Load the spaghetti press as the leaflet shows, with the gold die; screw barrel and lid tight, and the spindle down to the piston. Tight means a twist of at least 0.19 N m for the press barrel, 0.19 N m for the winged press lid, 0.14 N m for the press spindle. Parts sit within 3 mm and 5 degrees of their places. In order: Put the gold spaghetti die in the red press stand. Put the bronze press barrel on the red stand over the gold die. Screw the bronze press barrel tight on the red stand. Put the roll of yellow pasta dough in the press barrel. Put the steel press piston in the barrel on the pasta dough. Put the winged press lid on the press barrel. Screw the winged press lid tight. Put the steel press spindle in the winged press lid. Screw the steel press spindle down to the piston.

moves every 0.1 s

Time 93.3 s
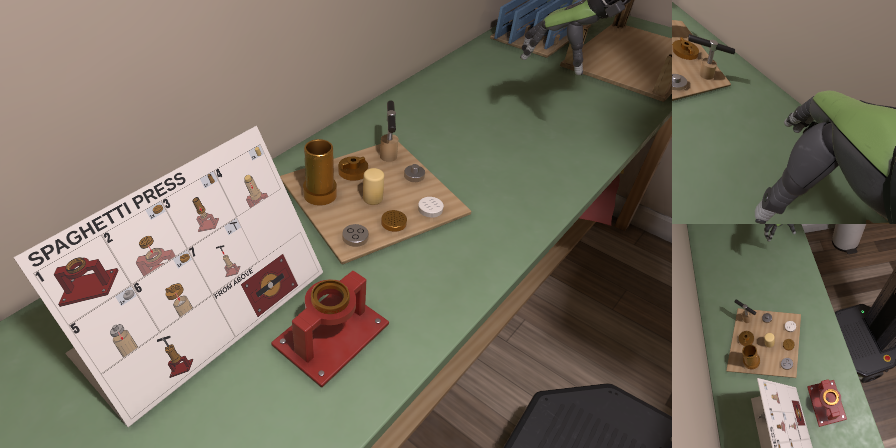C543 R615639521500600500421500562096t515488623i521606624m504606625r487607622e667526504

hold
R500497500
R500491500e500491500
R500483499e498483500
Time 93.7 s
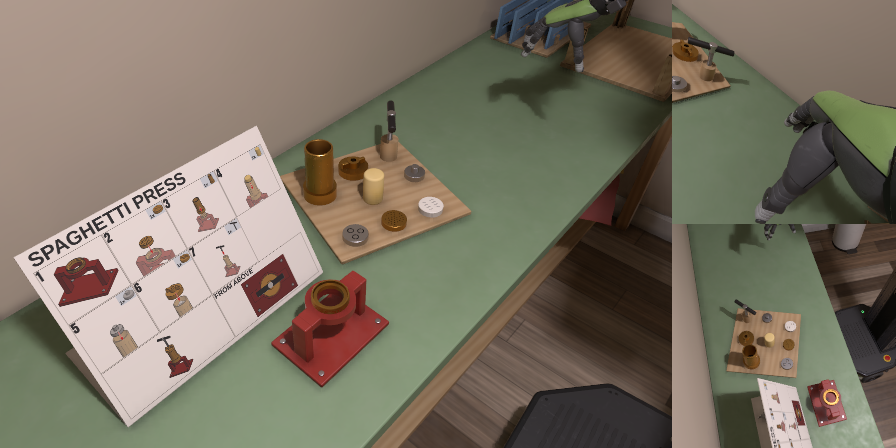C543 R614636521500600500421500562096t515488623i521606624m504606625r487607622e667524504

R500476499e502478500
R500472499e507476500
R500472500e506476500
R501475500e503478500
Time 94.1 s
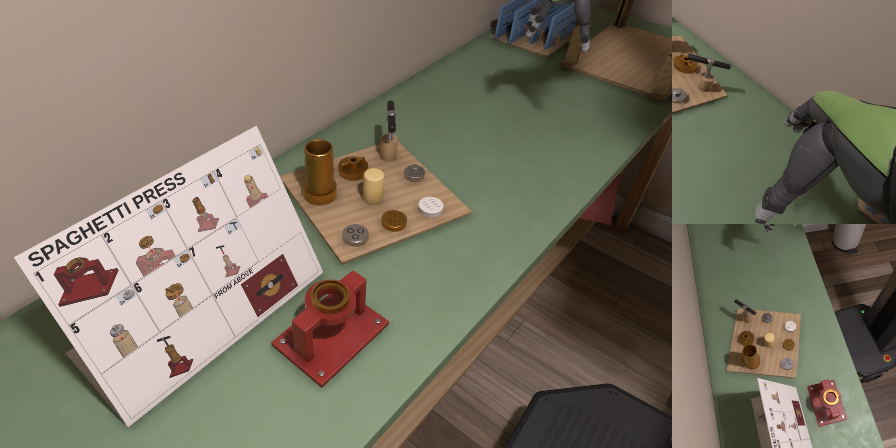C543 R614625521499600500421499561096t515488623i521606624m504606625r487607622e669514504

R501478500e500479500
R500479500e498479500
R500482500e494480500
R500490499e494487500
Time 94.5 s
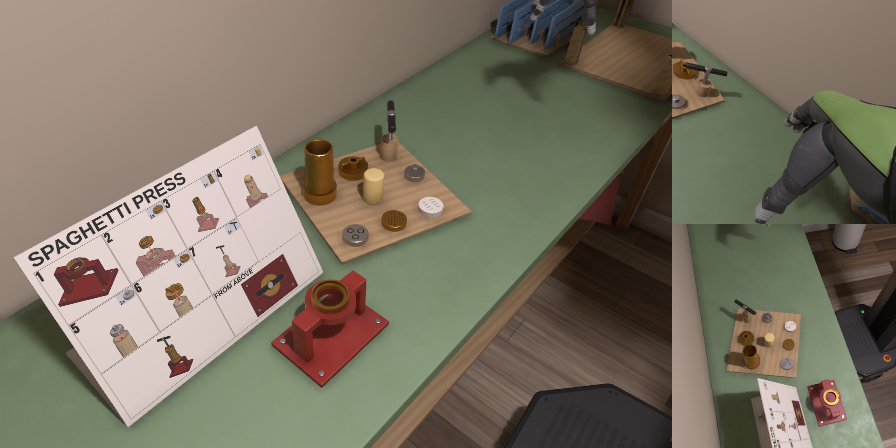C543 R615617521500600500421500562096t515488623i521606624m504606625r487607622e668504504

hold
hold
hold
hold
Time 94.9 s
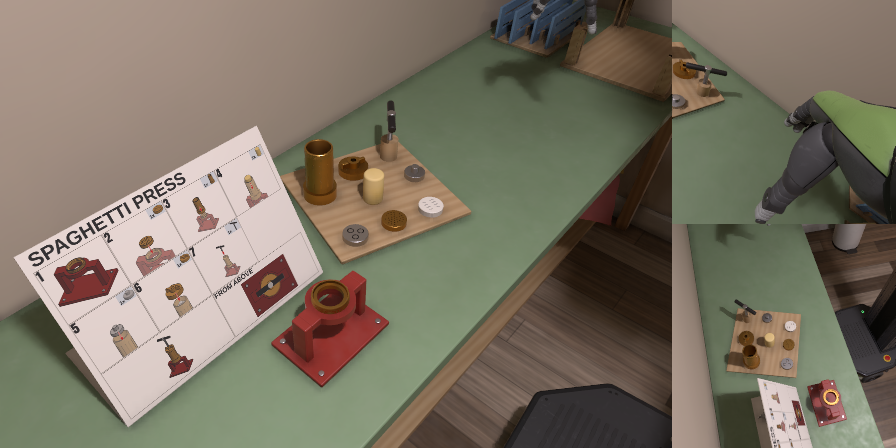C543 R615617521500600500421500562096t515488623i521606624m504606625r487607622e667503504

hold
B504500500
R500499500 B517500500
B533500500
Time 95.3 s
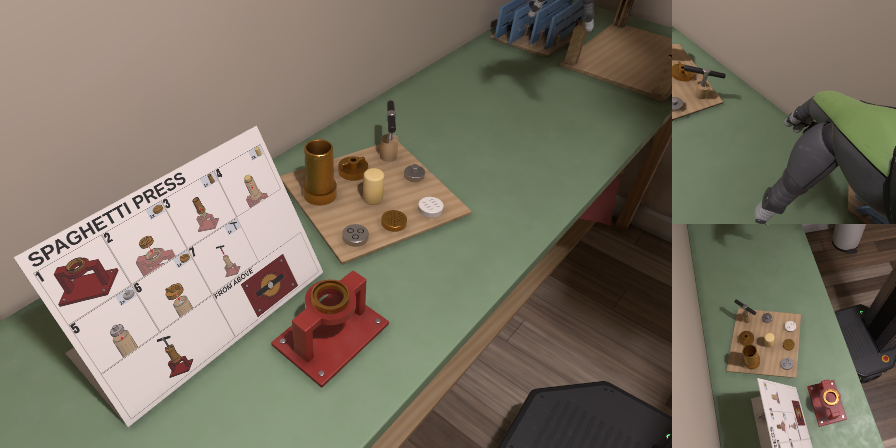C543 R612616523499600501421499562096t515488623i521606624m504606625r487607622e665503506

B544500500
B547500500
B542500500
B531500500
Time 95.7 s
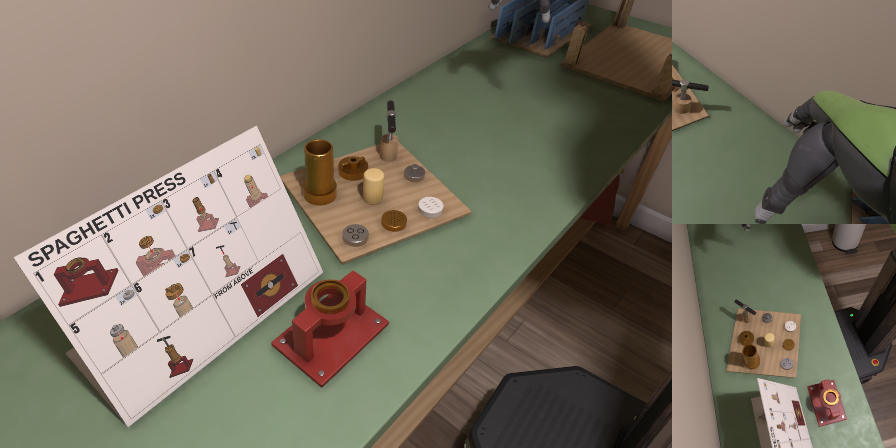C543 R595617537500600500421501562096t515488623i521606624m504606625r487607622e650503517

hold
B502500504
B499500513
B499500524
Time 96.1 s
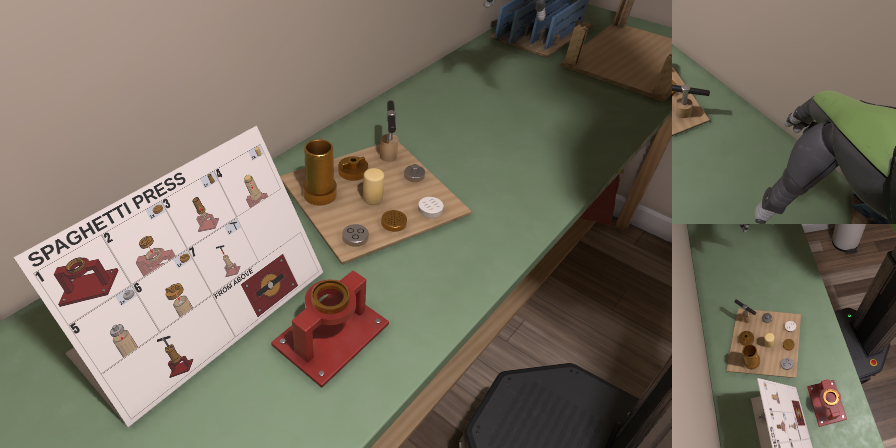C543 R592616535499600500420499560096t515488623i521606624m504606625r487607622e646503520

R495501502 B500500533
B500500542
B500500550
R501499497 B500500557
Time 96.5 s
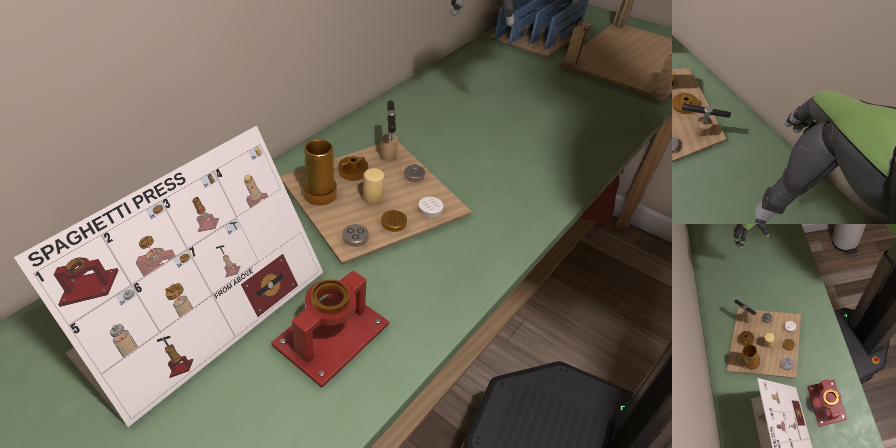C543 R573617527500600500413500549096t515488623i521606624m504606625r487607622e631503518

R501499497 B500500563
B500500568
B500500573
B500500577
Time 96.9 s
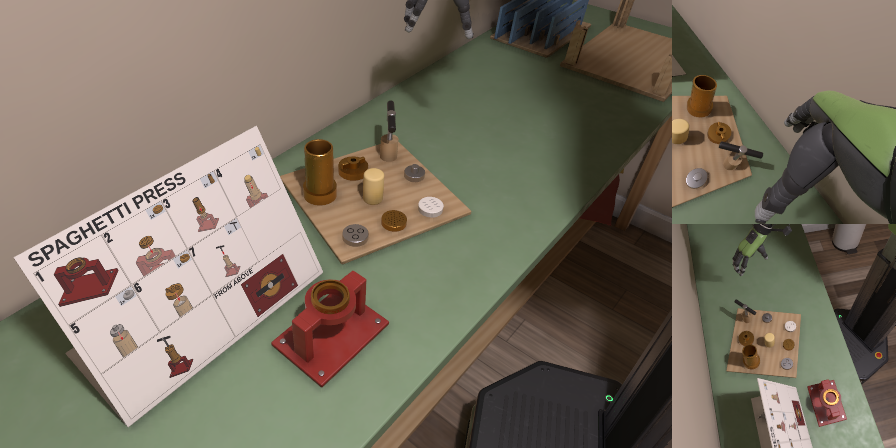C543 R547617509500600500404500529096t515488623i521606624m504606625r487607622e606503513

B500500580
B500500581
B500500581
R500499499 B500500580
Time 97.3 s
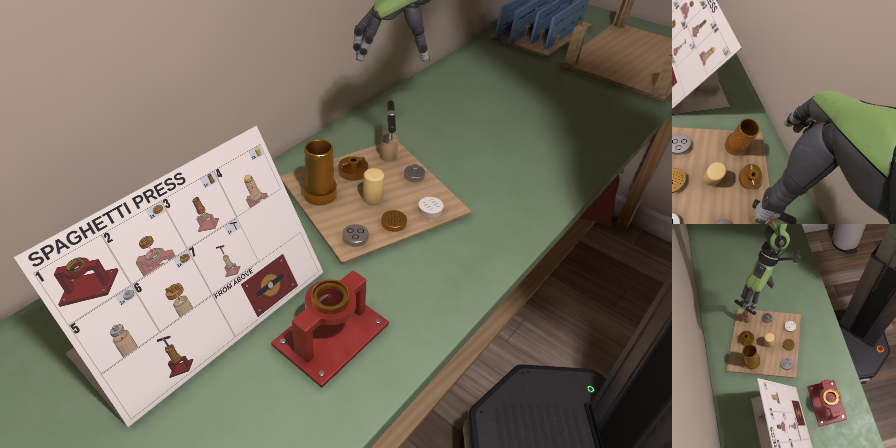C543 R523616481500600500400500505096t515488623i521606624m504606625r487607622e579503499

B500500578
B500500574
B500500570
B500500565
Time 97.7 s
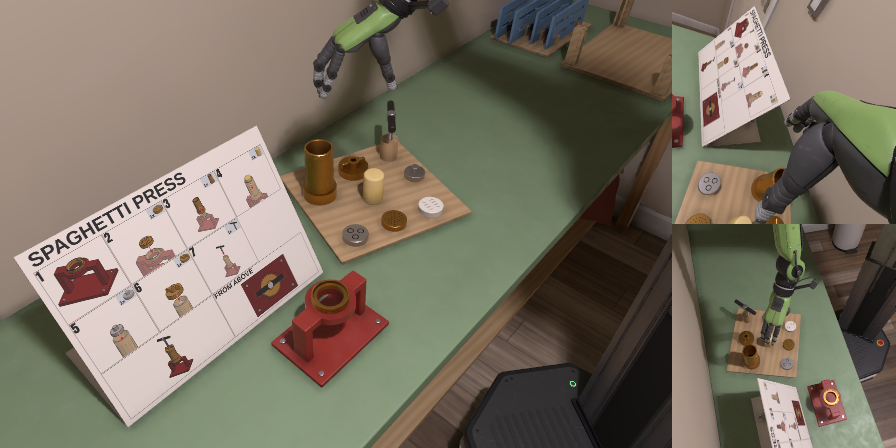C543 R508616452500600500401500483096t515488623i521606624m504606625r487607622e558503482

B500500558
R501500501 B500500550
B500500542
B500500534
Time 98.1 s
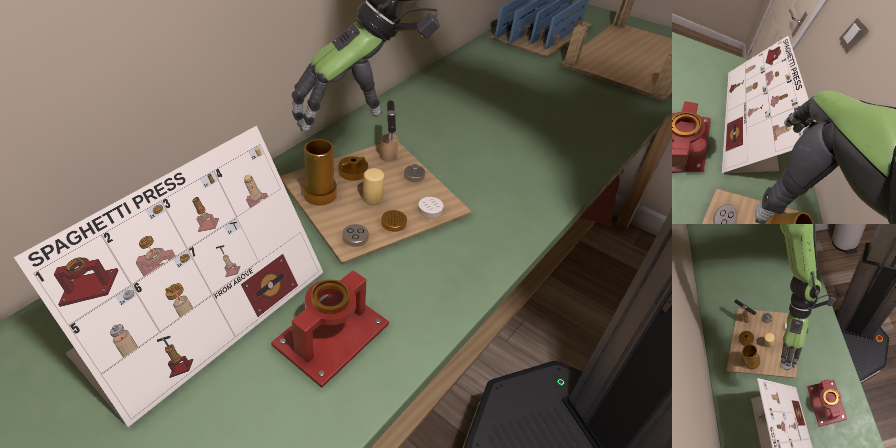C543 R501617432500600500405500469096t515488623i521606624m504606625r487607622e546503467

B500500525
R500499501 B500500515
R500500502 B500500507
hold
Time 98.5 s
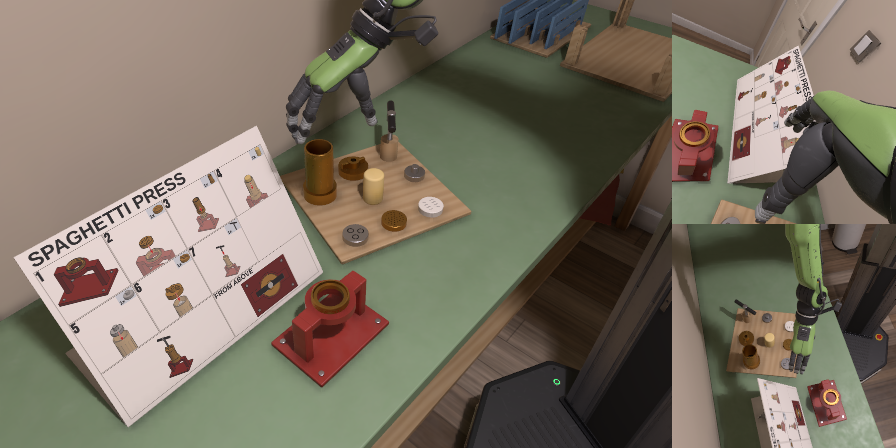C543 R500617426500600500406500465096t515488623i521606624m504606625r487607622e542503462

hold
hold
hold
hold
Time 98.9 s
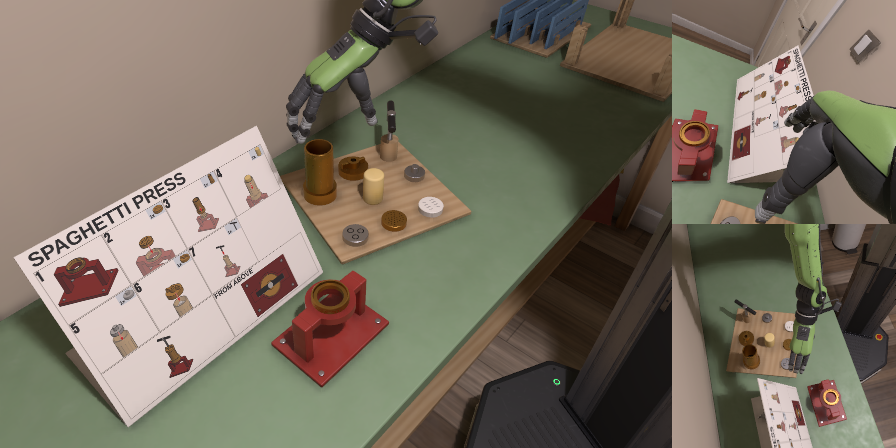C543 R500617426500600500406500465096t515488623i521606624m504606625r487607622e542503462

Rr500499500
Ri501500500m501500500r500480501
Ri502500500m502500500r501448487
Ri502500500r502437457
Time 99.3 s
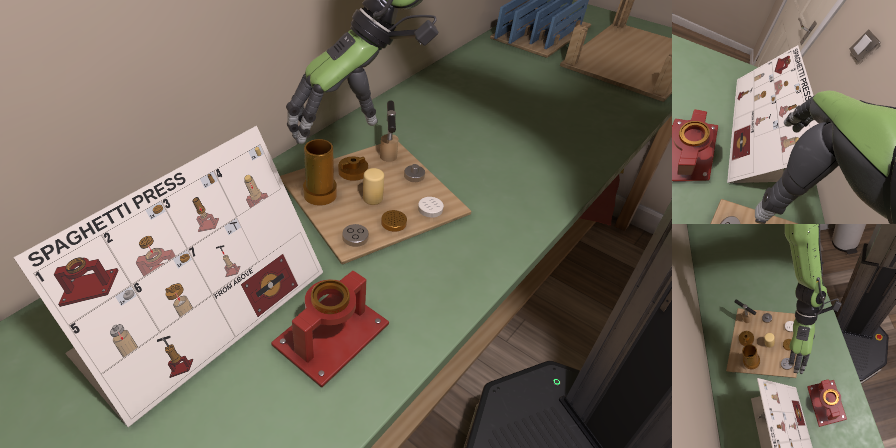C543 R500617426500600500406500465096t515488623i522605624m505606625r488582622e542503462

Rr502458447
Rr502486461
Rr501498486
Rr500500495
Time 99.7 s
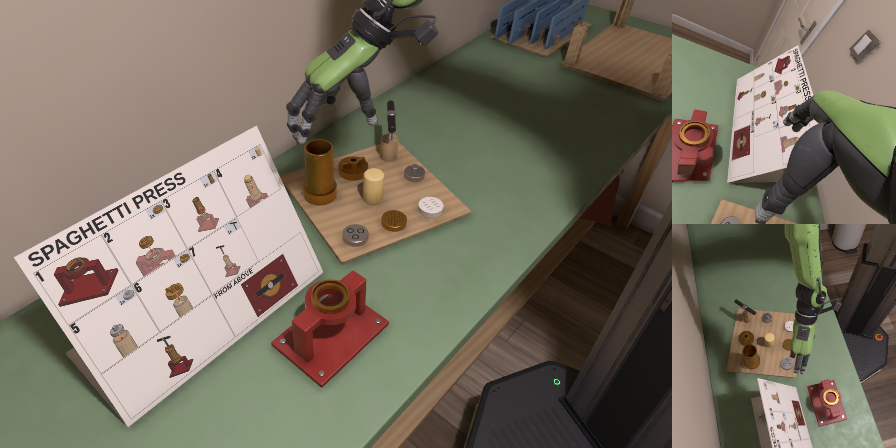C543 R500617426500600500406500465096t515488623i523606624m506606625r490539569e542503462

R501500501t500504501i501493501m500496500
R504502506t500512501i501487501m500488500
R509505514499499500500i500493501m500488500r500500499
R514508524499499501500t500506500i500495500m500495500
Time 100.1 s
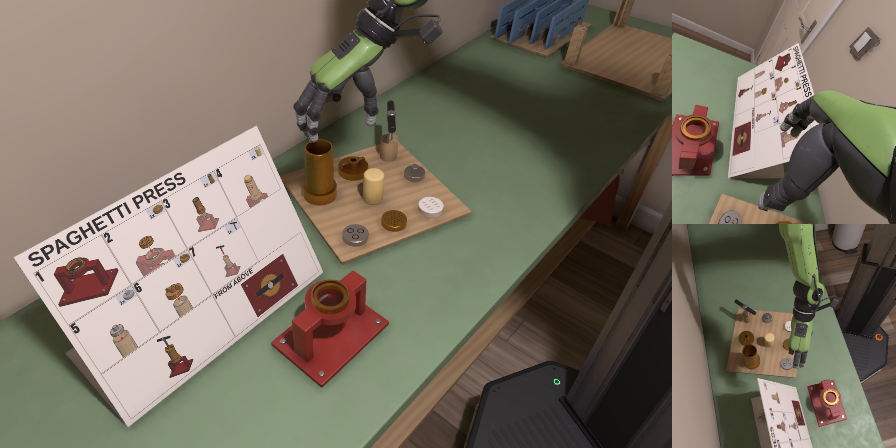C543 R503618430500600499407500464081t515499624i524595626m506595625r490540566e544505468

R517512530498500502500i500499500
R519514531497501503500t500507501i500494500m500497500r500500499
R518514528497502504500t500502500i500499500
R517515524497504504500t500507500i500498500m500497500
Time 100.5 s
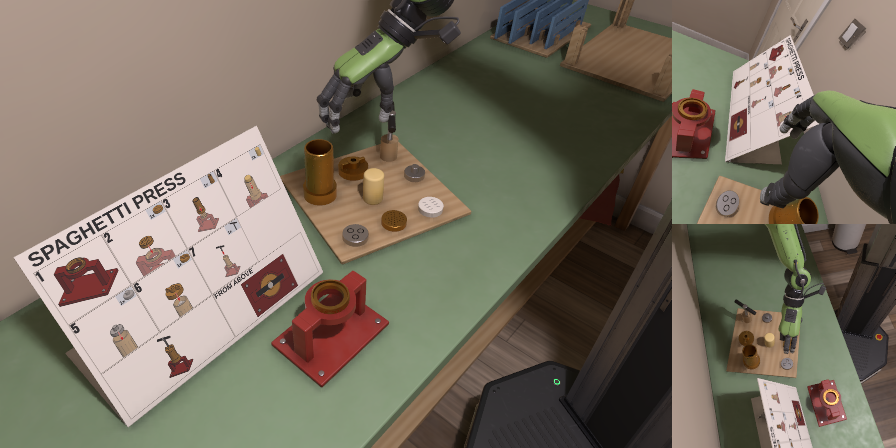C543 R510624443495600495406493466074t515503625i524592626m506593625r490540566e557519492

R516516522497505504500t500499500i500501500
R514517520498506505500t500498500r500500501
R513518519498507505500
R512520518498509505500
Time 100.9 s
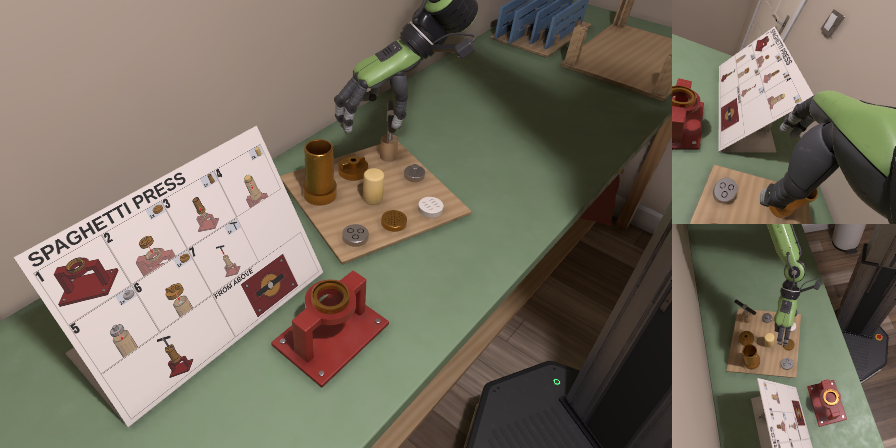C543 R516632452487599492404485476075t515502625i524592626m506592625r490540566e577539508

R511521516499510505500
R510523513500511504500
R508525511500512503500
R507528509501513501500
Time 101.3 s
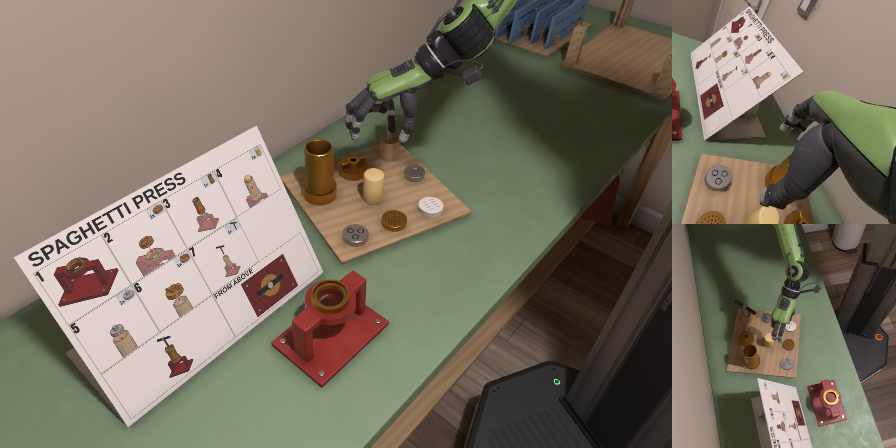C543 R520642458481598495402480493076t515501625i524592626m506592625r490540566e599564510

R506530508503514499500
R504534506504514497500
R503535503505512495500
R502529500505509494500
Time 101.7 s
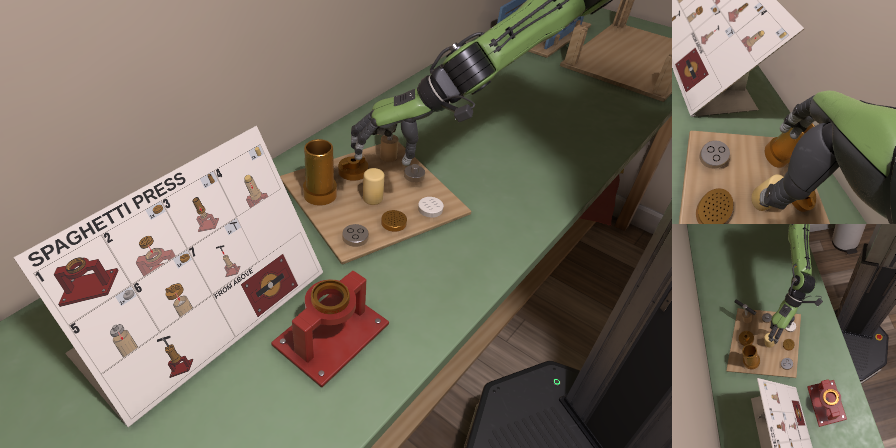C543 R522657460486599504402486511076t515501625i524592626m506592625r490540566e612590498

R500520500504506495500
R500510500502503497500
hold
hold
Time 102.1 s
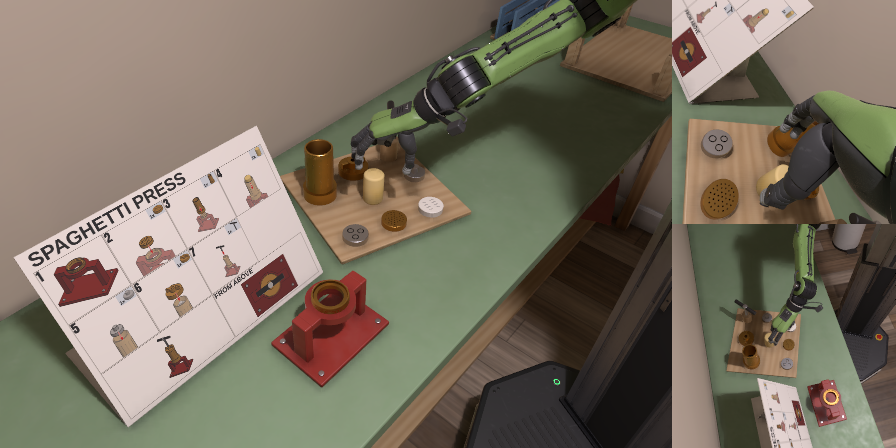C543 R522661460490599507402489514076t515501625i524592626m506592625r490540566e613597491

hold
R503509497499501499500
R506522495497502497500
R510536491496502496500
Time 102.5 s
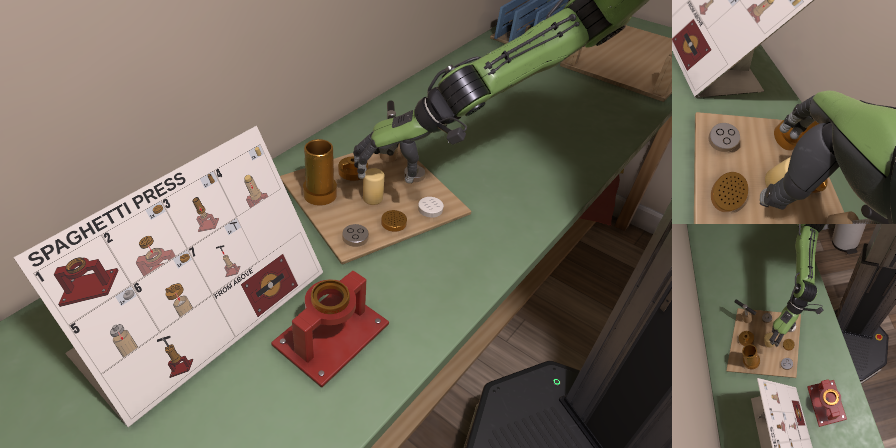C543 R524667459493600505402492516076t515501625i524592626m506592625r490540566e615600488

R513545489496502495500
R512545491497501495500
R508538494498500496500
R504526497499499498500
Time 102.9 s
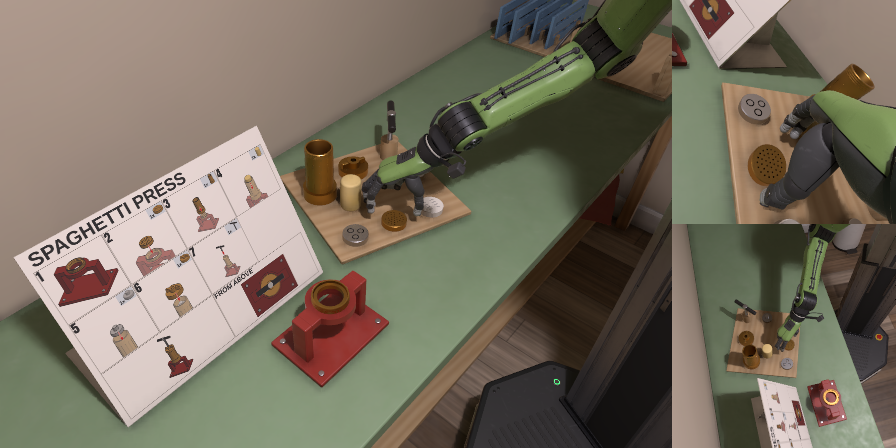C543 R529685455500600500402500518076t515501625i524592626m506592625r490540566e618609476

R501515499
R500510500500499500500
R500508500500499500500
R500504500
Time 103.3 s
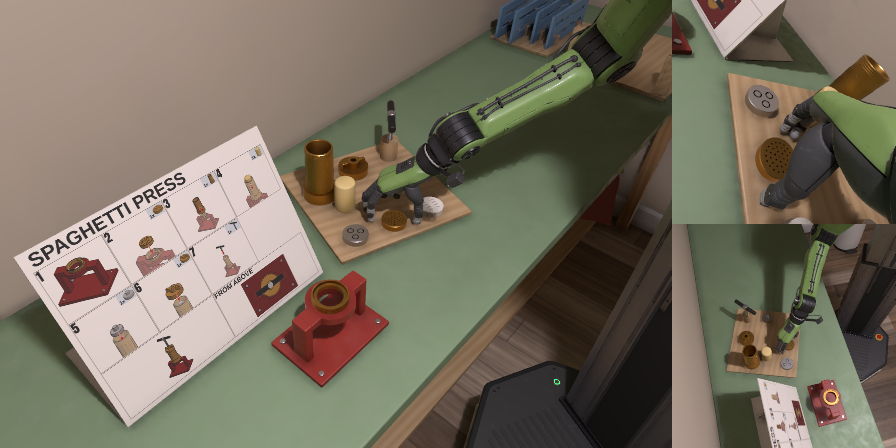C543 R529690455500600500401500516076t515501625i524592626m506592625r490540566e617610473

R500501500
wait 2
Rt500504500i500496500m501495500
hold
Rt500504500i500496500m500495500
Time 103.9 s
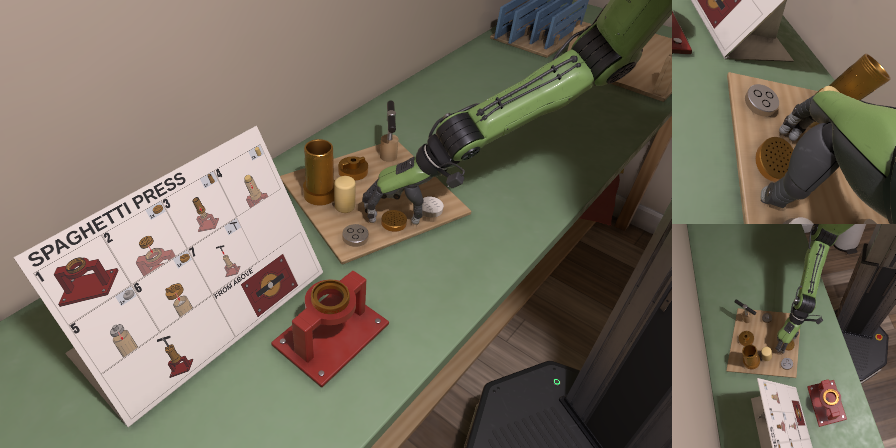C543 R529690455500600500401500516069t515504625i524589626m507588625r490540566e617610473

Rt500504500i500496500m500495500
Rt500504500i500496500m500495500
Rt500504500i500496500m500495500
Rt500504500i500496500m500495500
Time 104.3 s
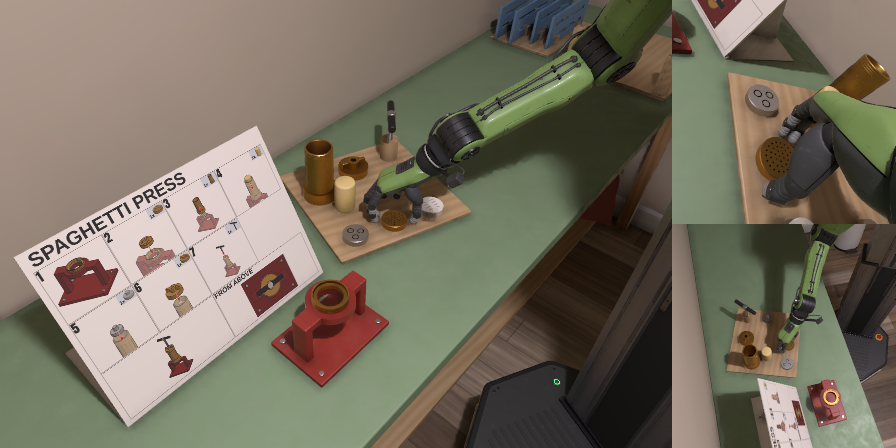C543 R529690455500600500401500516059t515509625i524584626m506582625r490540566e617610473

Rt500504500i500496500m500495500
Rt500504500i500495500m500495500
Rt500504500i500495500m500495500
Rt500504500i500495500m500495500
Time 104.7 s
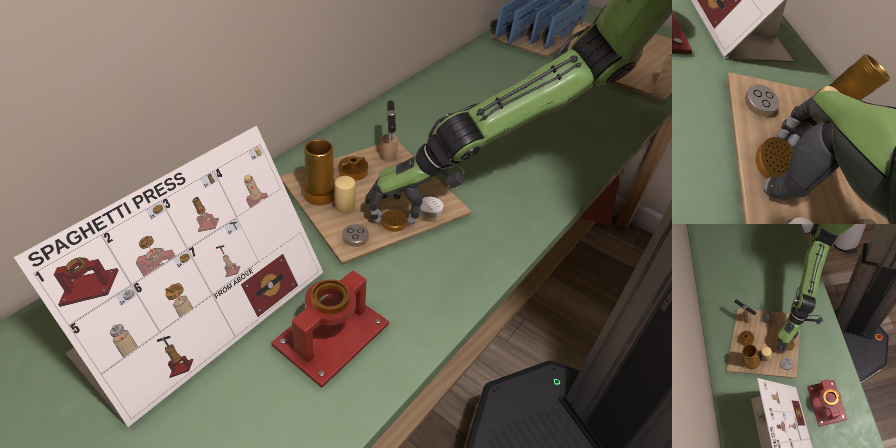C543 R529690455500600500401500516050t515513625i524579626m506577625r490540566e617610473

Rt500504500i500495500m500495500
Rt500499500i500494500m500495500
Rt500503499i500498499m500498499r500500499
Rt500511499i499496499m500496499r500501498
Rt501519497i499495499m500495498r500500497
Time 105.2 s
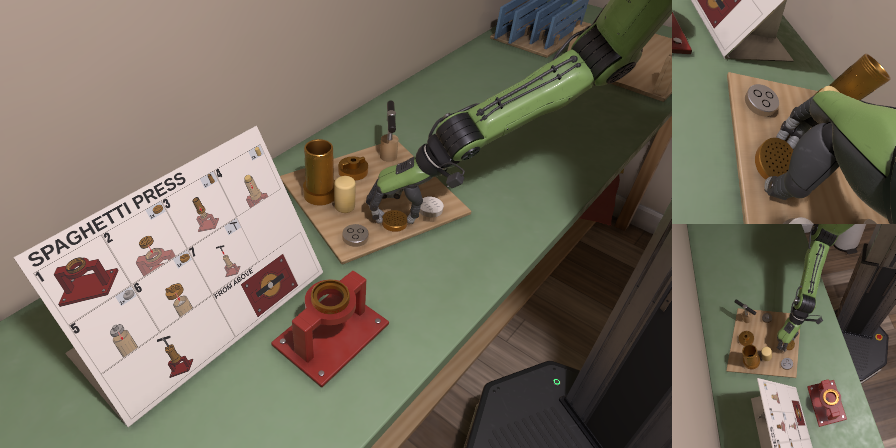C543 R529690455500600500401500516045t515514624i524575625m506573625r490540565e617610473

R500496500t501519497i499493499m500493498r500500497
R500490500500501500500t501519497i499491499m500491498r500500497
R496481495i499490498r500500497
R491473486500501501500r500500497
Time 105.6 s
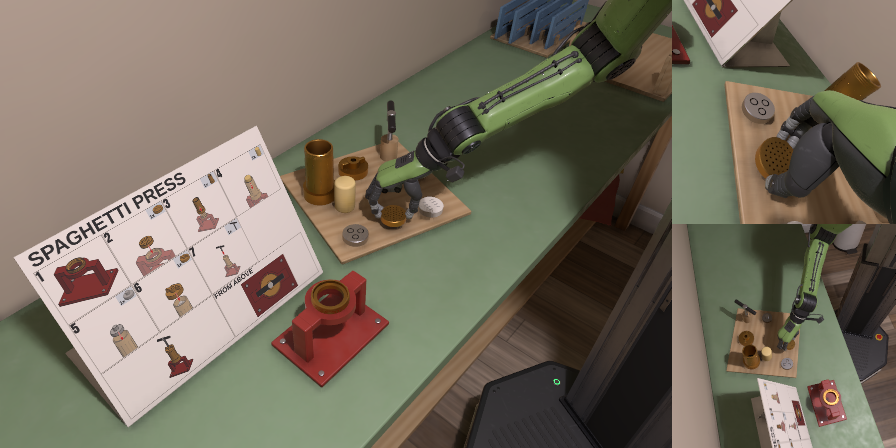C543 R528684454500600500401500517043t515516624i524575625m507573626r490540561e617610475

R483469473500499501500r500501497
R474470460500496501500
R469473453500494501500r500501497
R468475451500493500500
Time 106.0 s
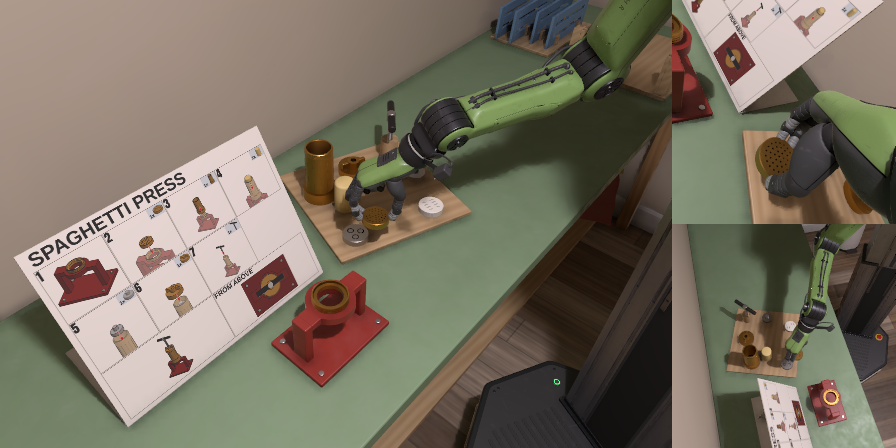C543 R516672437498600500401498511043t515516624i524575625m507573626r490542558e611614466

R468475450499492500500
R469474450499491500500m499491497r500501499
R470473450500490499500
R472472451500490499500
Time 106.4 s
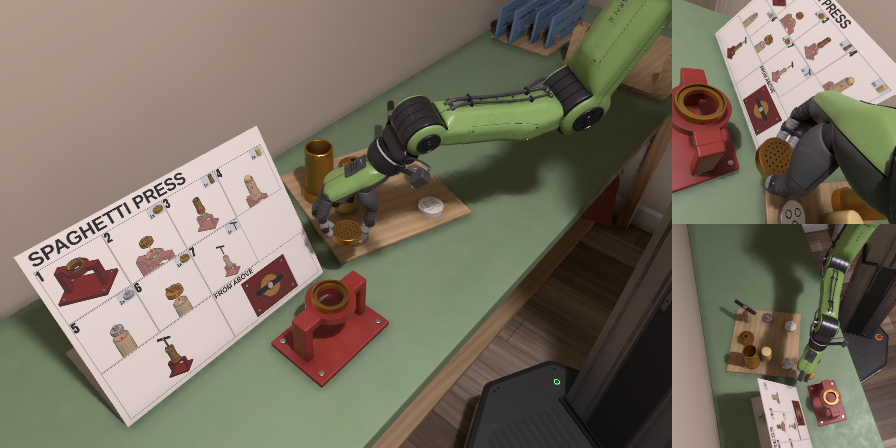C543 R503661416499600500400499497043t515516624i524575625m506573625r490542556e597618448

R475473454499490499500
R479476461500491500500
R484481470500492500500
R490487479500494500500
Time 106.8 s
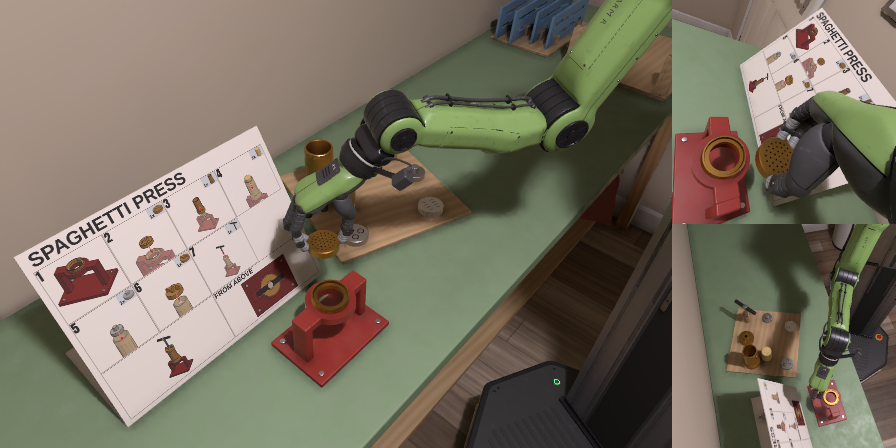C543 R494652402500600500401500486043t515516624i524575625m506573625r490543556e586617433

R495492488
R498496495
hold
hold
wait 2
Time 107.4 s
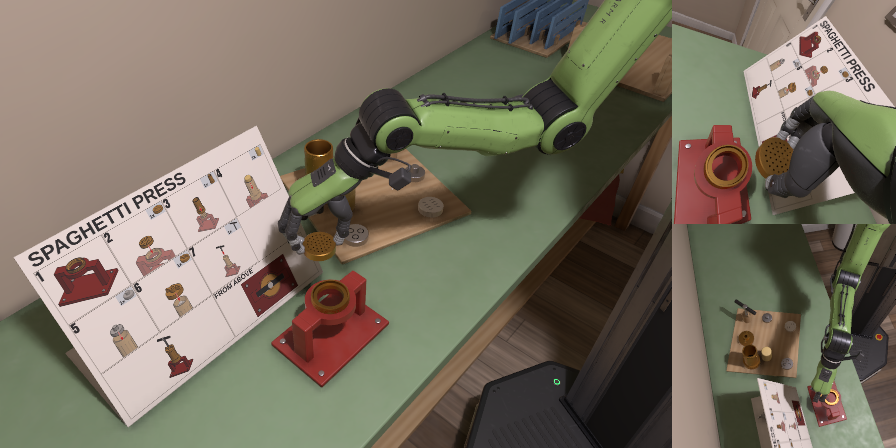C543 R493650399500600500401500483043t515516624i524575625m506573625r490543556e584616431

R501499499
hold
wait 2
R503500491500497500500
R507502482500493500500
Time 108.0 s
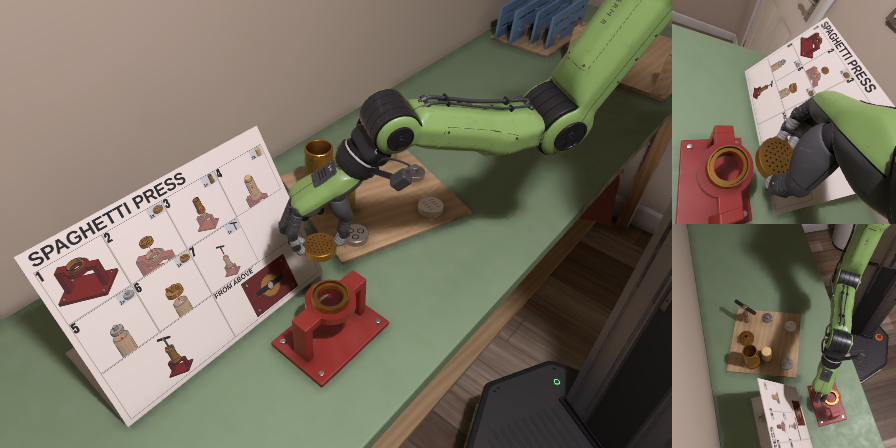C543 R494651397500600500402500481043t515516624i523575625m506573625r490543556e584616430

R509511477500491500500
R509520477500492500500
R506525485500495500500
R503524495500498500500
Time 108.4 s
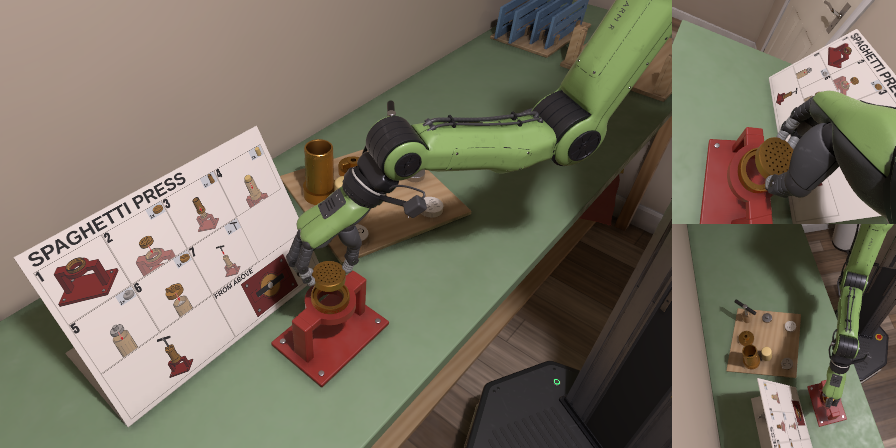C543 R497658388500600500404500471043t515516624i523575625m506573625r490543556e587617424

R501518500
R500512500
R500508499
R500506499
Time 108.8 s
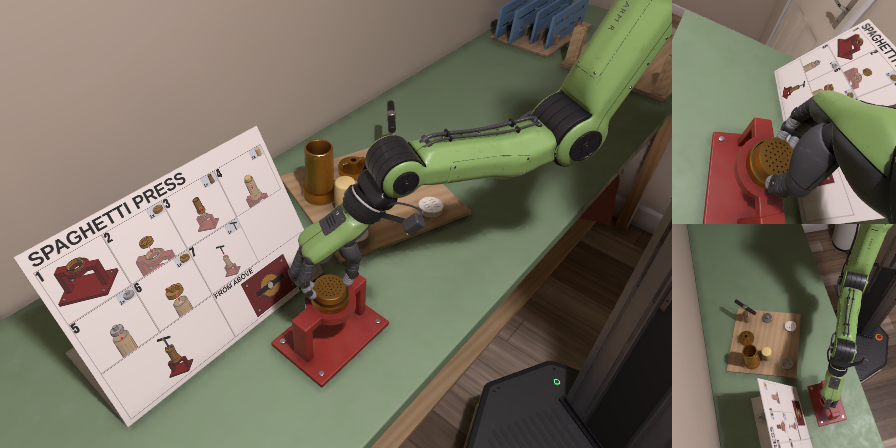C543 R497665389500600500405500470043t515516624i523575625m506573625r490543556e587617424

R500503499
hold
hold
Rt501514498i499493499m501494498
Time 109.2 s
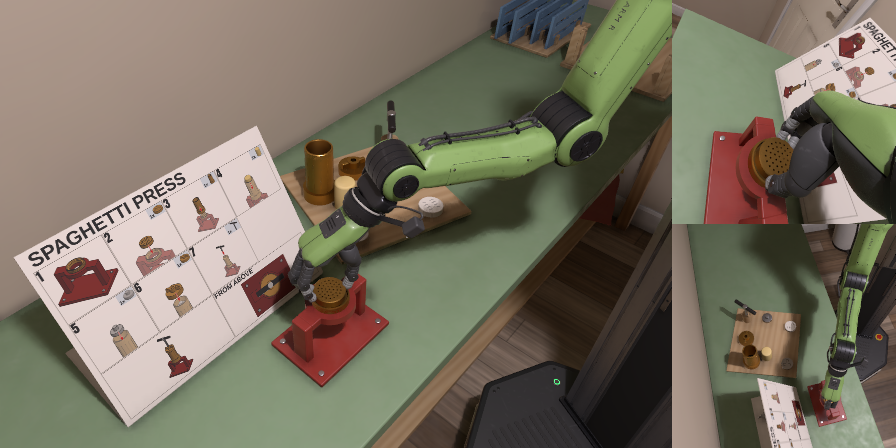C543 R497666388500600500405500470043t515516624i523575625m506573625r490543556e587617424

Rt500505500i500498500m500498500
Rt500499500i500501500m500501500
Rt500498500i500502500m499502500
Rt500497500i500504500m500504500
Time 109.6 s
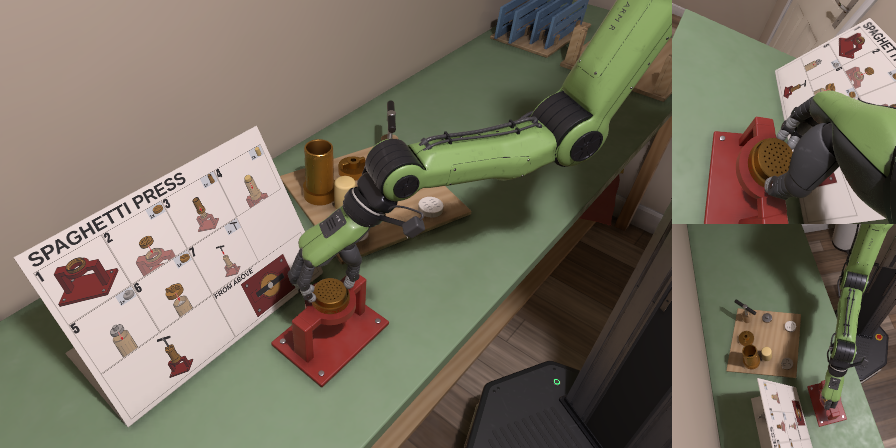C543 R497666388500600500405500470047t515513624i524577625m505574625r490543556e587617424

Rt500496500i500504500m500504500
Rt500490500i500511500m500513500r500499504
Rt500493500m500512500r500498506
Rm501509500r500498507
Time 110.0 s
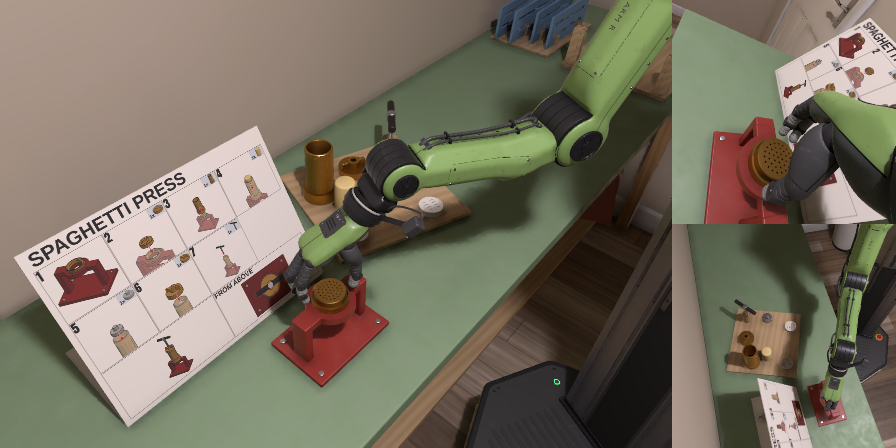C543 R497666388500600500405500470067t515505625i524587625m506587625r490541561e587617424

Rr500499505
Rr500500504
R501495500
R501488500
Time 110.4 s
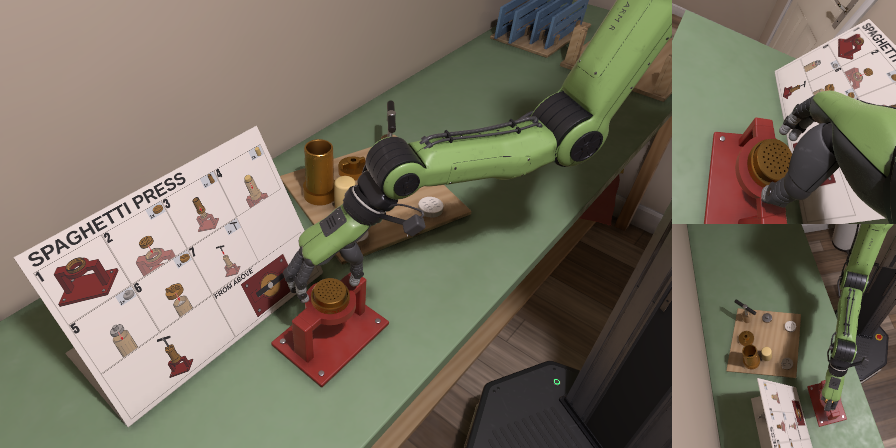C543 R497664388500600500405500470068t515505624i524588625m506588625r490540566e588617424

R501480499t500501500
R501473499
R501466499
R501465499
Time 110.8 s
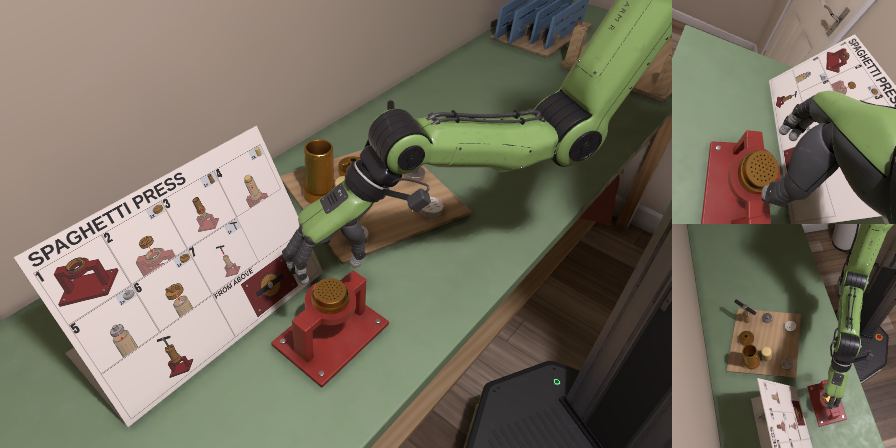C543 R497654388500600500405500470068t515505624i524588625m506588625r490541566e587617424

R500472499
R500481499
R500490499
hold
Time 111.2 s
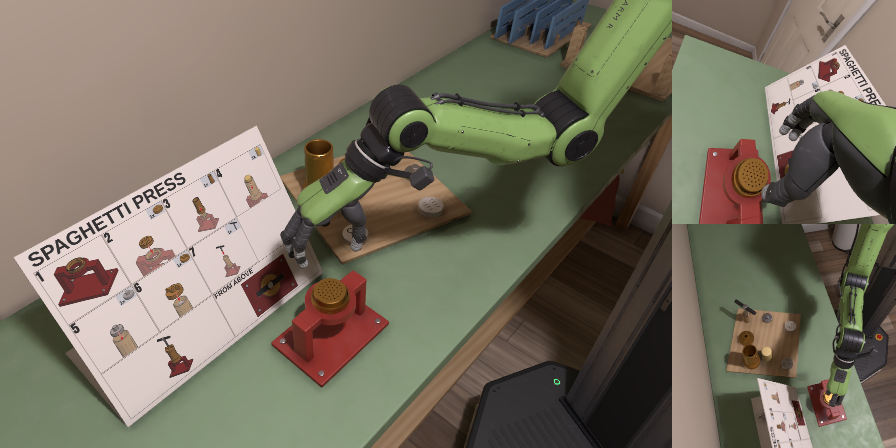C543 R497645388500600500405500470068t515505624i524588625m506588625r490541566e585616423

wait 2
Rt500498500i500503500m500501500r500499501
Rt500493501i499508501m499506501r500498513
Rt500487500i498514500m498512501r499507537
Rt501486499i498513499m498515500r498544553
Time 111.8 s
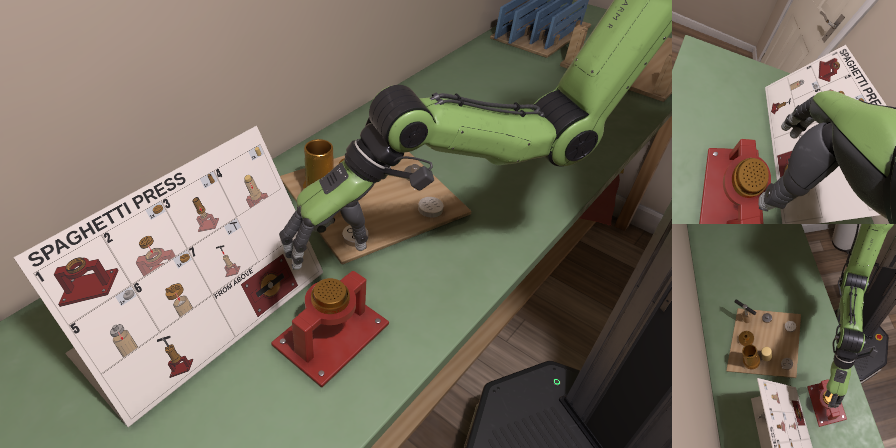C543 R497645388500600500405500470088t515495625i522600626m505597626r489541593e585616423

Rt501490498i498508498m498512499r498561541
Rr499552517
Rr500524501
Rm500501500r500513498
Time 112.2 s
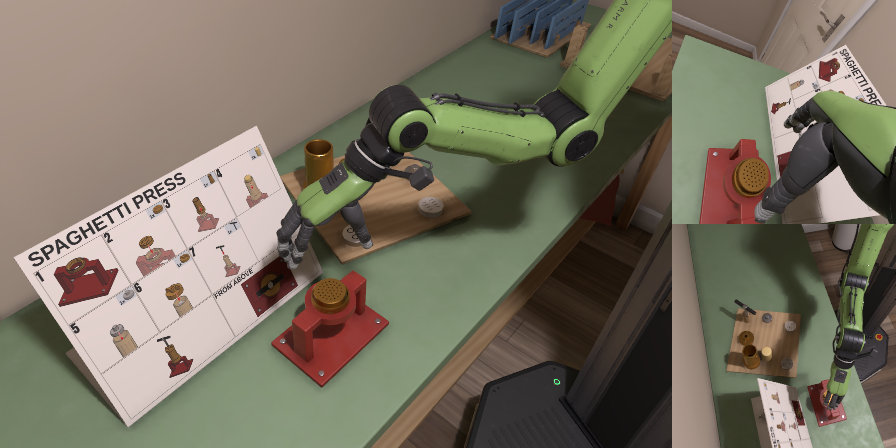C543 R497645388500600500405500470096t515488623i521603625m504606625r488599623e585616423

R500500502t500504501i500497500m500496500r500499499
R500500512500504500500i500496500m500495500r500498499
R500501524500509499500t500507501i500498500
R499501540500514499500m500495500r500499500
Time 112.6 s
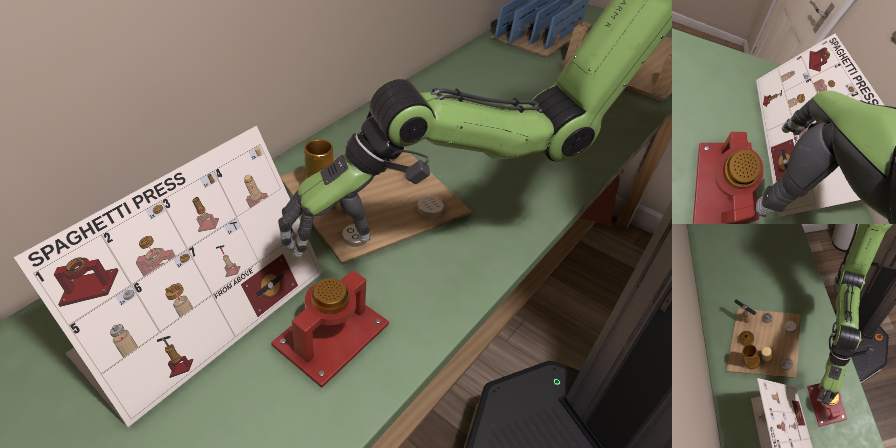C543 R497645393501600500403501476091t516493624i520596627m504602625r488599622e585616427

R499500553500519499500m500496500r500499500
R500500560501522498500
R500500562502523499500t499503500i501507498m501500500
R501499562502523500500t500509501i500503499m500498500
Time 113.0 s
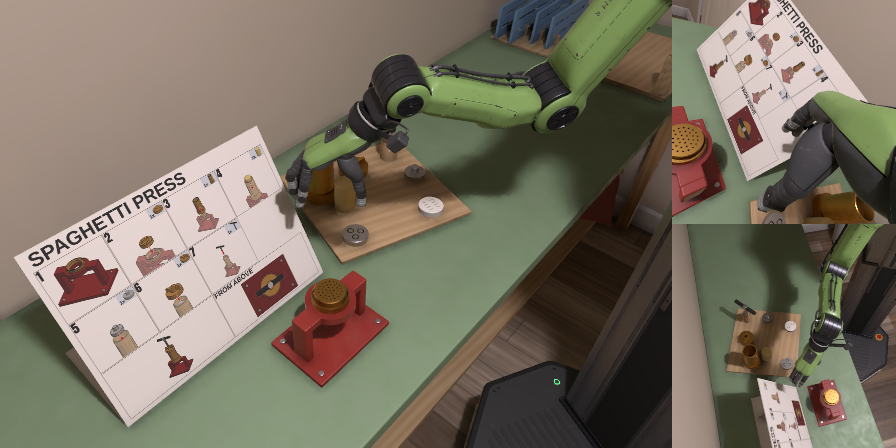C543 R497645421502600500401502512085t515498625i521597627m504598625r488598622e586616445

R501499562503523500500t499500500i500503498m500499500
R500499562503524500500t500497500
R499499562503525500500
R498500561503525501500
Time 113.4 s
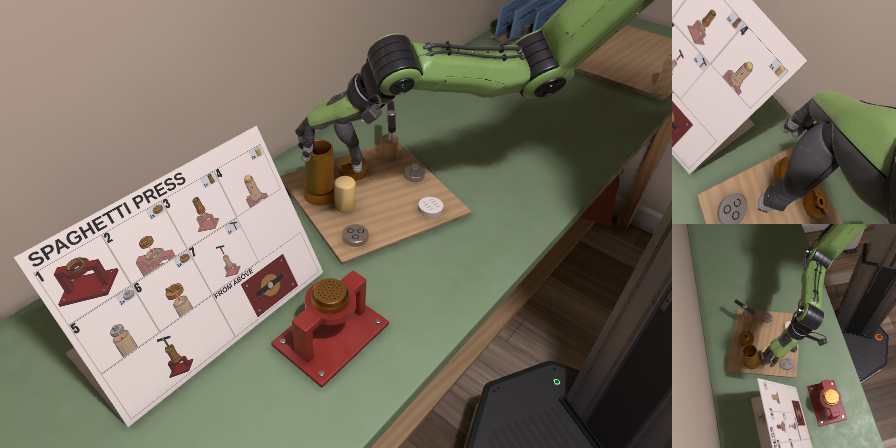C543 R498645447503600503412501547084t515496625i520595627m504597625r488598622e586610462

R497499559503524502500i501505498
R498499555503523502500i501506498
R499499550503521502500t500506501m500498500
R500498538503516502500t500513502i500501500m500496500
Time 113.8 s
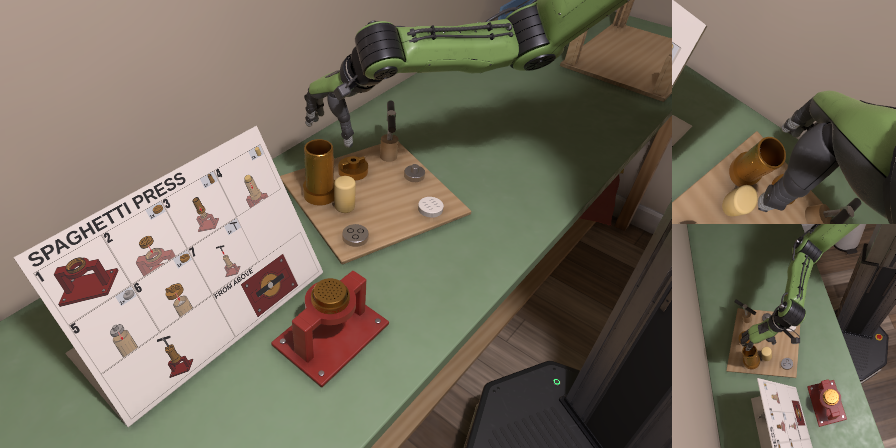C543 R497645470501600506432496573082t515499625i521596627m504596625r488598622e584604473

R501498526502511502500t500518501i500497500m500495500
R501499513
Rt500489498i500503498m500504500
Ri500504498
